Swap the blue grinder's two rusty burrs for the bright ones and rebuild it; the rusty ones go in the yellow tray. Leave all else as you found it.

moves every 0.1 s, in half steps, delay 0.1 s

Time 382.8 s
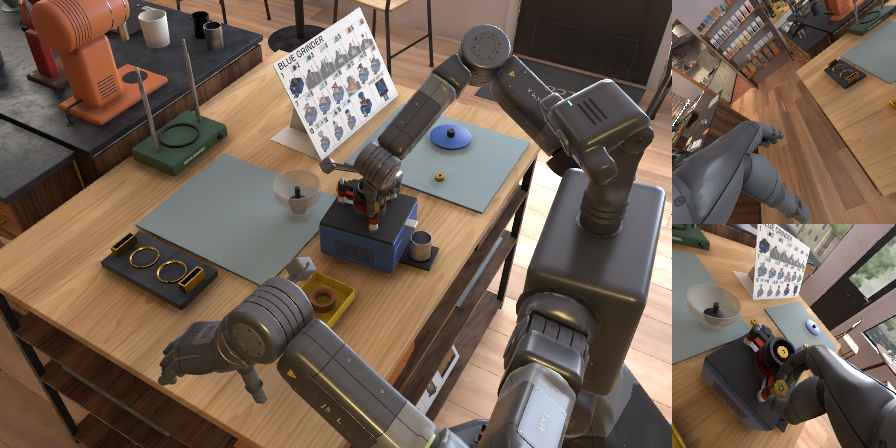C544 R517744520500600500509500600023t521527625i524566625m505564625r490543556l478542551e570664537 L456688371500600500589500454096t515512623i521394624m504394625r487393622l472396602e535672319

R502498500500390500500t495498500i500506500r500499504l500499503e572494551
R502500502498390500500i500500501m501504501r501497504l501498505
R500498504498390500500i500497500m501504501r500498504e590514562
R502500504498390500500i500497500m501503501e595544570
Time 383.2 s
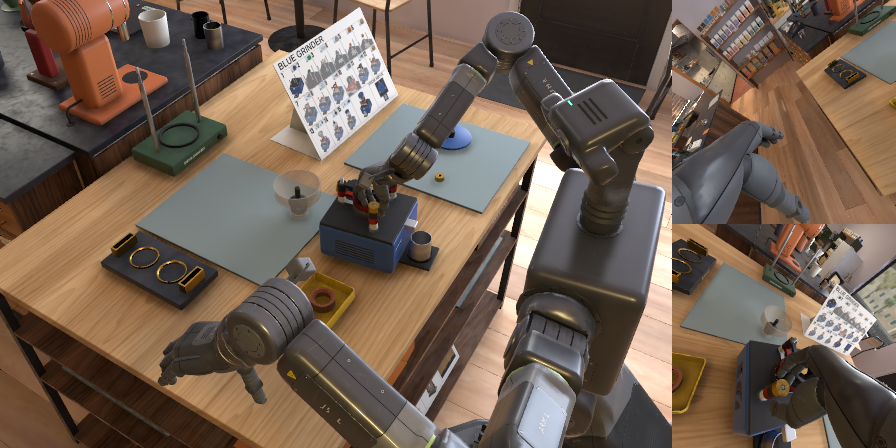C544 R517744519501600500438500579030t516524624i524571626m506568625r490540562l478539557e584662548 L456688371500600500589500454096t515512623i521394624m504394625r487393622l472396602e535672319

R502498502498392502500r500500502l500500502
R502500504498396502500t499500500r500501502
R500498504498406502500m500499500
R500498502498420500500
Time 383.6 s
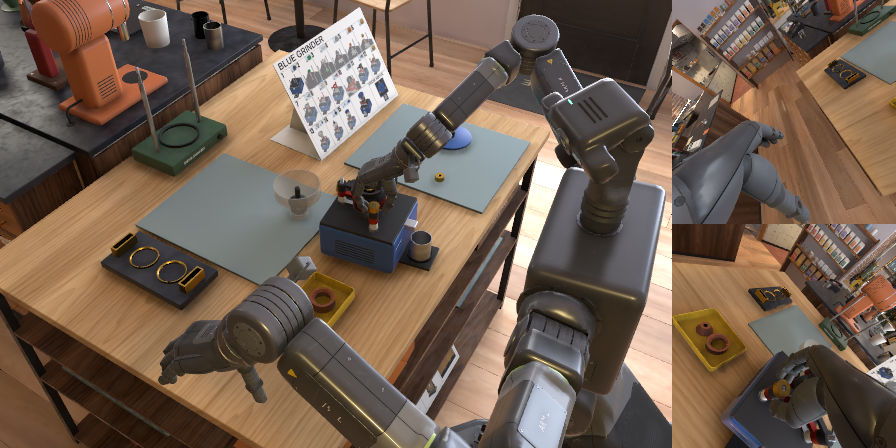C544 R518744520501600500401501511030t515524625i524569625m507570626r490540565l478539559e604672561 L456688371500600500589500454096t515512623i521394624m504394625r487393622l472396602e535672319

R498498502498426502500
R498498502498428502500e517540517
R498500504500426502500e509564521
R500500504500428500500e499576520
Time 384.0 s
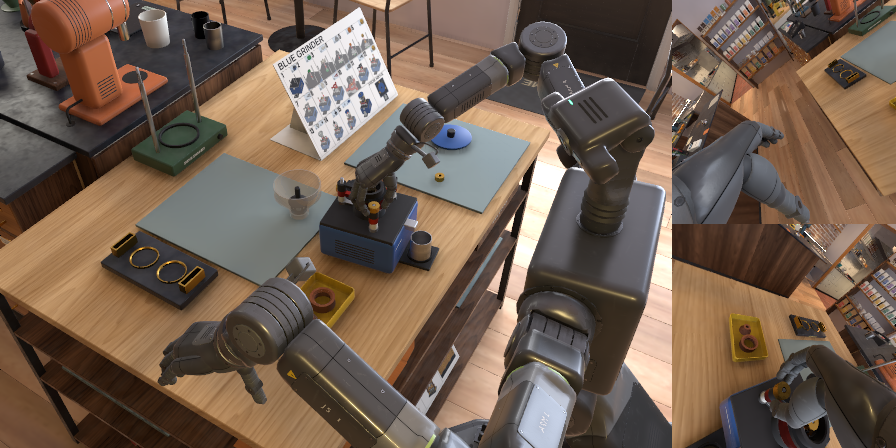C544 R517744519500600500405500467030t515524625i524569625m507569625r490540566l478539559e607676563 L456688371500600500589500454096t515512623i521394624m504394625r487393622l472396602e535672319

R502500504498450500500
hold
hold
hold
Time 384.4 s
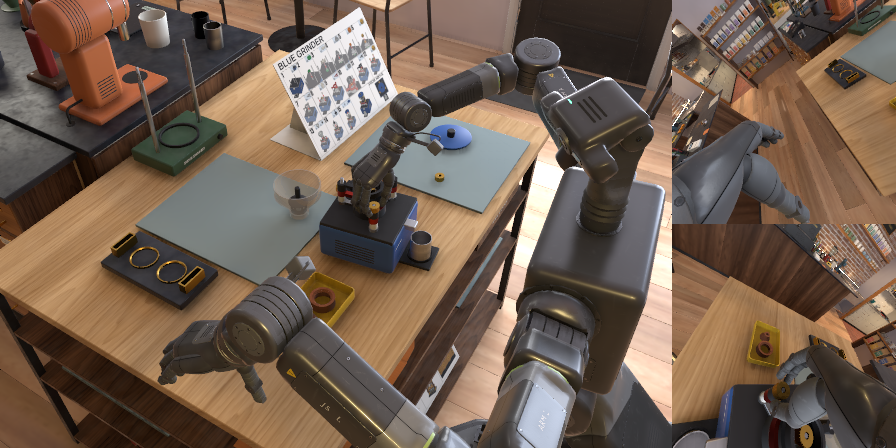C544 R517744520500600499418500442030t515524625i524569625m507569625r490540566l478539559e607686565 L456688371500600500589500454096t515512623i521394624m504394625r487393622l472396602e535672319

hold
hold
R500500504
R500502504
hold
